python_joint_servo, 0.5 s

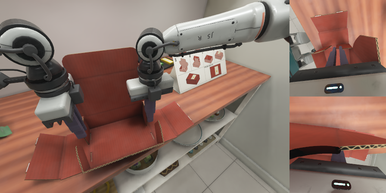R joints 120 30 -114 106 -67 78 -115, 420 -121 53, 1 -2 -100, 5 -100 2, 0. L joints 136 23 -126 109 -54 67 -22, 406 104 80, 4 1 -100, 100 7 4, 13. Torso joints 255. Base. Camera 149 -25 394, 74 -21 -64, -28 -96 0
right.servo_j([2.097, 0.525, -1.982, 1.854, -1.176, 1.354, -2.000])
right.gripper.move(0.000)
left.servo_j([2.372, 0.409, -2.202, 1.898, -0.946, 1.169, -0.376])
left.gripper.move(0.013)
torso.move(0.255)
base.move(0.000, 0.000, 0.000)

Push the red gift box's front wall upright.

right.servo_j([2.153, 0.745, -2.023, 1.891, -1.182, 1.414, -2.181])
left.servo_j([2.335, 0.403, -2.209, 1.887, -0.936, 1.163, -0.398])
torso.move(0.254)
base.move(0.000, 0.000, 0.001)
